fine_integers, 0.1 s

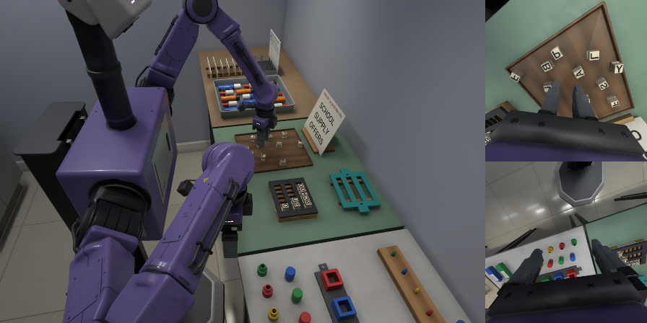R 298 -199 236, 0 0 -100, 0 100 0, 94. L 424 328 68, 1 -1 -100, 52 85 0, 27. Base. Camera 307 -588 819, 3 73 -69, 100 -3 1
29808,-19864,23598,4,-31412,-11,9400,42412,32786,6772,8519,30153,-60,2707,0,0,0

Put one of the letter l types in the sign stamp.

29821,-19885,23586,11,-31417,6,9400,39246,38701,6703,4812,31039,5,2707,-1,-1,2
